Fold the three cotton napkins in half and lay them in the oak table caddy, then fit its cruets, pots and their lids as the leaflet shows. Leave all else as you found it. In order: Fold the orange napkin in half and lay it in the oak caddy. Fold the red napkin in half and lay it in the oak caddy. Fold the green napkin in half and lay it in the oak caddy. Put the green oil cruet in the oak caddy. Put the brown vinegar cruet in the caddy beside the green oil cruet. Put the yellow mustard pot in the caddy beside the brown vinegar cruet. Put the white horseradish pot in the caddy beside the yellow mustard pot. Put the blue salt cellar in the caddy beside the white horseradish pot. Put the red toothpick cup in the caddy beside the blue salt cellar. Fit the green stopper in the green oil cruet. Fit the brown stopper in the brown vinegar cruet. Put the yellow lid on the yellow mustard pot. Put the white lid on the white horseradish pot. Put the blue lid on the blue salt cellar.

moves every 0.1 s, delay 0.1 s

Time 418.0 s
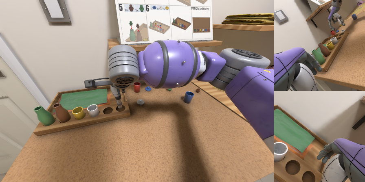C536 R480567328498600505468494594068t515505625i524588626m506588625r490540566e563526310 L386569265516594531457535417051t515486624i521420625m504420625r487419622e390531163 E483536

R540499506500504500500
R541499507500505499500
R541500507500505499500
R540500508500505500500
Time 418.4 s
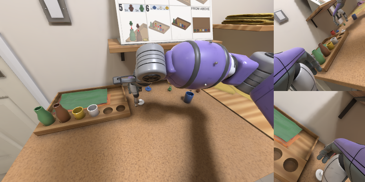C536 R498567331498600506474494596068t515505625i524588626m506588625r490540566e579527306 L386569265516594531457535417051t515486624i521420625m504420625r487419622e390531163 E483536

R539500509499504500500
R539500510499504500500
R538500510500505499500
R538500511500505499500
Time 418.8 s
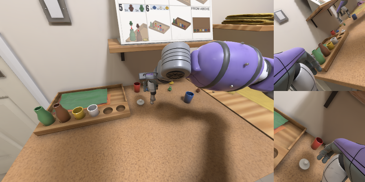C536 R515567336498600505480494598068t515505625i524588626m506588625r490540566e594529298 L386569265516594531457534417051t515486624i521420625m504420625r487419622e390531163 E483536

R539501511499505500500
R541501512499505500500e525500476
R539501512500505500500e520498478
R539501512500506500500
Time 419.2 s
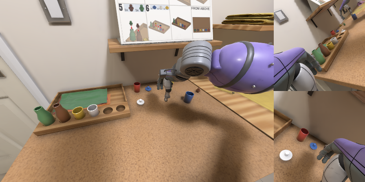C536 R531567341499600505487495599068t515505625i524588626m506588625r490540566e604529288 L386569265516594531457534417051t515486624i521420625m504420625r487419622e390531163 E483536

R539501511499506500500i500499500
R539502512499505500500i500501500
R538502512500505499500t500505500i500498500m500498500r500500499
R539503512500505499500t500501500i500499500m500499500r500500501
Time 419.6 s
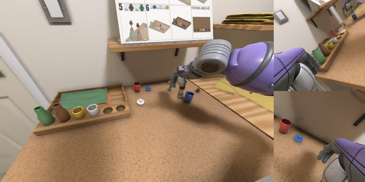C536 R548568346499600504496496600068t515505625i524588626m506588625r490540566e612530279 L386568265516594531457534417051t515486624i521420625m504420625r487419622e390531163 E483536

R540505512500505500500t500504500i500498500m500498500r500501500
R540509513500505500500t500500499r500500501
R532513511500504500500t500503500m500498500
R524517508t500507500i500496500m500496500r500500498
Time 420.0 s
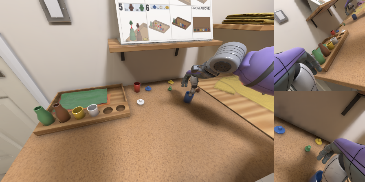C536 R565571351500600503503497600063t515509624i524587626m506586625r490541566e617531272 L386568265516594531457534417051t515486624i521420625m504420625r487419622e390531163 E483536

R513518505501501500500t500501500i500501500m501500500r500499500
R506519502t500505500i500498500m500498500r500500499
R502515500t500498500i500498500r500500501
R501509500
